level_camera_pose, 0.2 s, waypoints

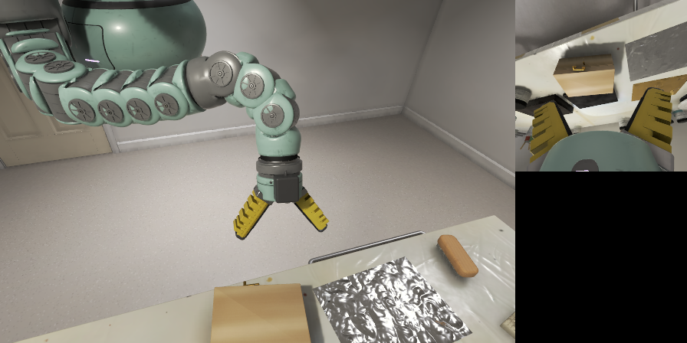R 42 352 284, 5 90 -42, 99 0 13, 87. Camera 521, 1 63 78, 100 -1 0
R511588321505590458599500513087

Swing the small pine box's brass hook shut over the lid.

R510589321506590458599500514087
